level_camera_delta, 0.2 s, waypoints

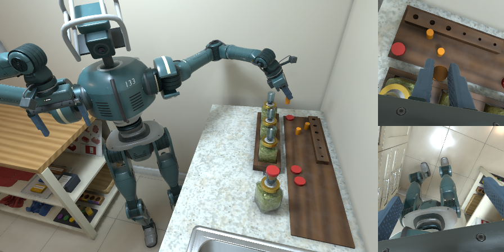R -408 366 520, 0 100 0, -96 0 -29, 110. L 387 539 856, 56 83 -9, -17 1 -98, 20. Base. Camera 761, -7 61 79, 99 11 0

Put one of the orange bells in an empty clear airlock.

R500500500 L461477476500501501490 B500500500
